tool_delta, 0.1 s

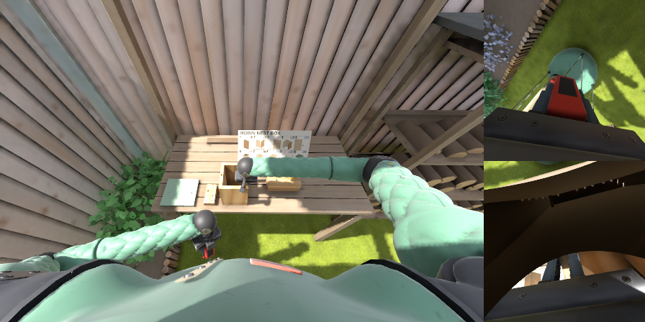R 23 797 456, 1 99 15, -100 1 1, 15. L -151 819 134, -6 96 -27, 83 20 52, 42. Base. Head 0 52. Camera 1644, 0 79 61, 100 0 0

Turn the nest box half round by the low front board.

R500501501500499500485 L536510457497502496490 B500500500
